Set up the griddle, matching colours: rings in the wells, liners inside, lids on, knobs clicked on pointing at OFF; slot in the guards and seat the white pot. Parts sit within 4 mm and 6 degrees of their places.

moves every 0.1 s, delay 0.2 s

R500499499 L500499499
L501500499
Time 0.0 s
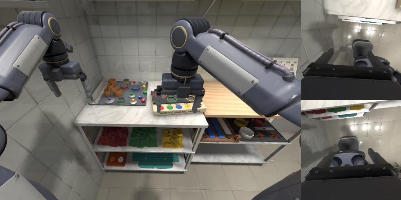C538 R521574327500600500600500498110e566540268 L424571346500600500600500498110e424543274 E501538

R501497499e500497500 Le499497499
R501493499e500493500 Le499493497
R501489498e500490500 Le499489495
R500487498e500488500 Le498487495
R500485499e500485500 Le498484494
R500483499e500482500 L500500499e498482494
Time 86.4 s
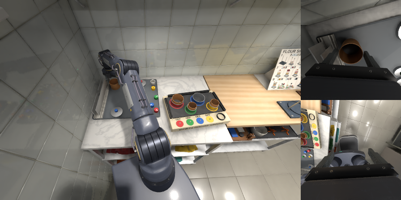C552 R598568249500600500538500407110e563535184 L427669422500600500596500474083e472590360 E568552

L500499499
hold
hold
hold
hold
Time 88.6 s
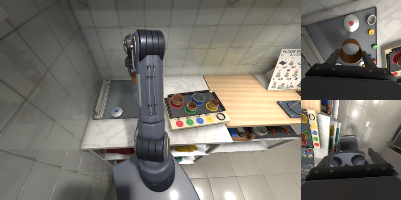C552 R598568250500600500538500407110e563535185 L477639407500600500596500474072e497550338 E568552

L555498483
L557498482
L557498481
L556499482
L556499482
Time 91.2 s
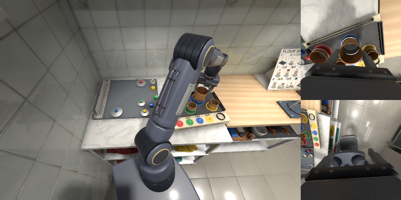C552 R598568250500600500538500407110e562535185 L579646378500600500596500474072e529550330 E568552

L499505499
L499505499
L499505499
L499505499
L499505499
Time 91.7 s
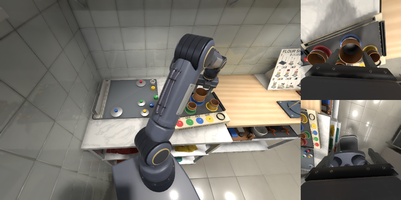C552 R598568250500600500538500407110e562535185 L579649378500600500596500474072e530551331 E568552

L499505499
L499505499
L499505499
L500505499
L500505499
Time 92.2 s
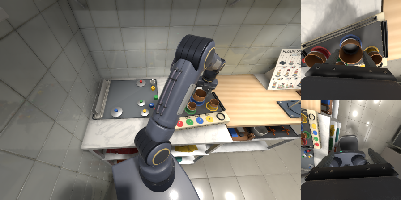C552 R598568250500600500538500407110e562535185 L579652378500600500596500474072e531552331 E568552

L500504500
L499504499
L499504499
L499505499
L499505499
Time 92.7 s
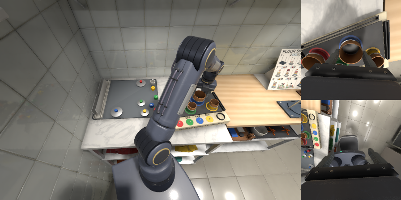C552 R598568250500600500538500407110e562535185 L579655378500600500596500474072e532553332 E568552

L500505499
L500503499
hold
hold
L499499499
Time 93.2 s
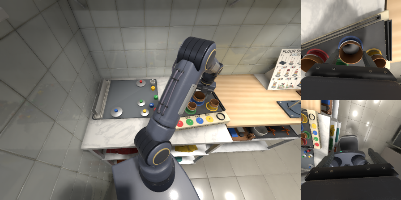C552 R598568250500600500538500407110e562535185 L579658378500600500596500474072e533554333 E568552

hold
hold
hold
L500499499500500500511
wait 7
L499492499
L498484499500500500460
L490473497500500500460
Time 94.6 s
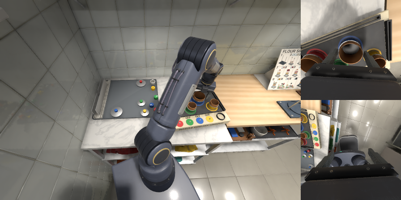C552 R598568250500600500538500407110e562535185 L579658378500600500596500474083e533554333 E568552

L479467495500500500460
L462474492
L450488489500500500460
L442497488500500500471
L442499487
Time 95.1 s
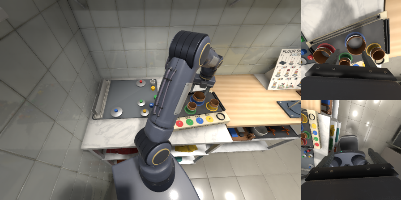C552 R598568250500600500538500407110e562535185 L571646376500600500596500474064e523547328 E568552

L442499487
L441499487
L442499487
L442500488
L441502488
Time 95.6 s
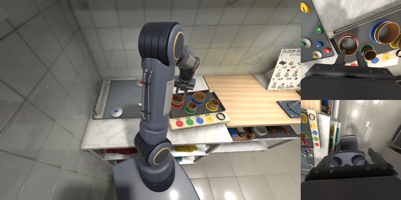C552 R598568250500600500538500407110e563535185 L541645370501600500596499473035e503539321 E568552

L442504488500500501500
L443508487
L445512488
L446519488
L451525489
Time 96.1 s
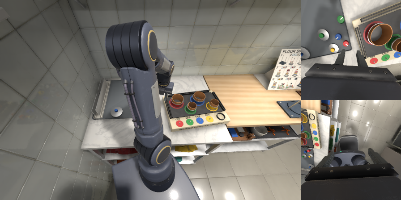C552 R598568250500600500538500407110e563535185 L512647364500600500596500474035e488536311 E568552

L463533492
L474537494
L485530497
L493520498
L498509499
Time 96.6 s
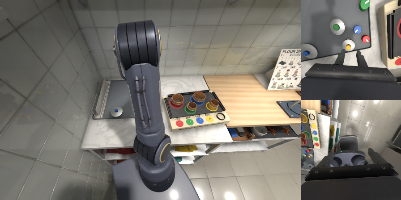C552 R598568250500600500538500407110e563535185 L490662359500600500596500474035e493538317 E568552

L499503499
hold
hold
L500507500
L500515500
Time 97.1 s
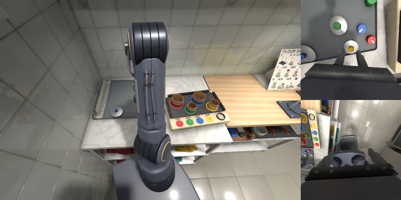C552 R598568250500600500538500407110e563535185 L489667359500600500596500474035e497540323 E568552

L500520500
L499518499
L499511499
hold
hold
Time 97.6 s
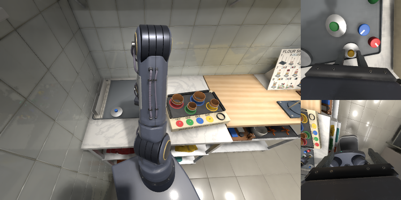C552 R598568250500600500538500407110e563535185 L489675359500600500596500474035e500544330 E568552

L500499499500500500482
hold
hold
hold
hold
hold
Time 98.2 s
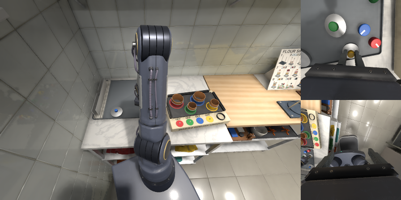C552 R598568250500600500538500407110e563535185 L489676359500600500596500474021e500545331 E568552

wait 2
L500492499
L500484499
L504471499
L509461499
L519455500500501500500
L528455500500502500500
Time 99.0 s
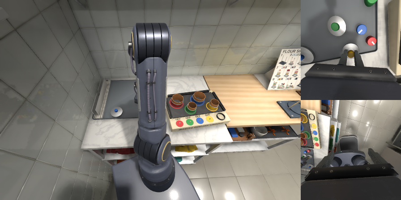C552 R598568250500600500538500407110e563535185 L490668359500600500596500474020e498541325 E568552

L538462501500502500500
L545470501500503500500
L550477501500503500500
L554482501500503500500
L555488501499503500500
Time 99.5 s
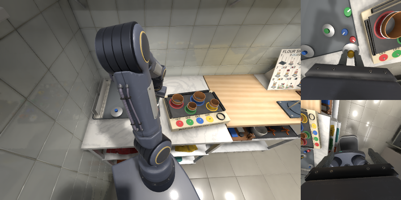C552 R598568250500600500538500407110e563535185 L508648360500600500595500470020e485536309 E568552

L555491501500503500500
L555494501500503499500
L555496501500503499500
L556498502500504499500
L557499502500504499500
